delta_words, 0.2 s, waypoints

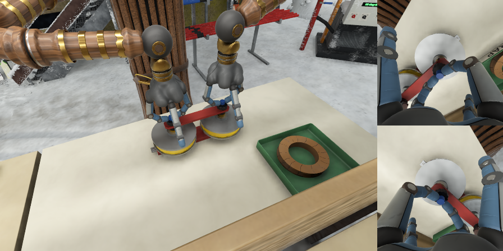R -93 482 492, 0 100 0, 94 0 35, 18, tips 0 -17 162, 122 0 174, 0 20 163, -126 0 173. L 105 481 568, 0 100 0, 94 0 35, 18, tips 0 18 163, 131 0 170, 0 -19 163, -132 0 169. Base. Camera 627, -4 73 69, 100 6 0

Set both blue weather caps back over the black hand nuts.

R down 1 open 5t500497500i500500500m500503500r502500501 L right 0 open 3t500501500i498500502m500499500r500499500 B500500500
